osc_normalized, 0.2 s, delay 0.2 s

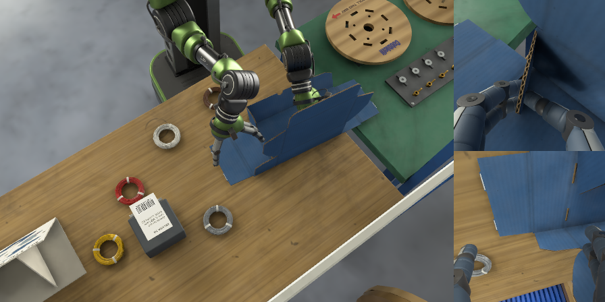R 686 -192 108, 27 17 -95, -4 99 16, 126, tips 0 -74 146, 12 74 146, -12 74 147. L 700 118 25, 54 42 -73, 60 -80 0, 0, tips 0 0 141, 12 -12 145, -12 -14 145. Base. Camera 1121 -450 1217, -36 19 -91, 45 89 0

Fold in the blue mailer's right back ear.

[0.098, -0.100, -0.005, -0.013, -0.028, 0.000, -1.00, 0.000, 0.000, 0.000, 0.000, 0.000, 0.000, 0.000, 0.000, 0.000, 0.000, 0.000, 0.000, 0.000, 0.000, 0.000, 1.00, 0.000, 0.000, 0.000, 0.000, 0.000, 0.000, 0.000, 0.000, 0.000, 0.000, 0.000, 0.000]
